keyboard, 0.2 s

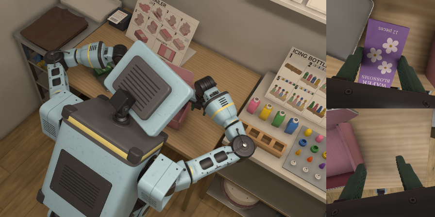R 265 1293 922, 4 100 7, 89 0 -45, 50. L -114 1345 1141, 6 99 9, 79 1 -62, 56. Base. Camera 1445, 6 81 58, 100 -7 0

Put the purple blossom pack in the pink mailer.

L> d39 r13 s37 q9 x10
